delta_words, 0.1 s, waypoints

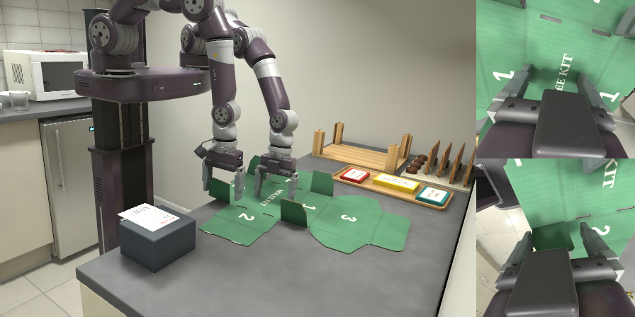R -25 402 925, -1 100 0, 86 1 -52, 94. L 125 427 951, -6 99 -12, -88 0 47, 93. Base. Camera 443, 2 31 95, 100 -5 0

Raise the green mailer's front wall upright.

R right 19 up 21 near 7 tipright 1 close 1 L left 2 down 14 away 2 tipaway 0 open 1 B500501500
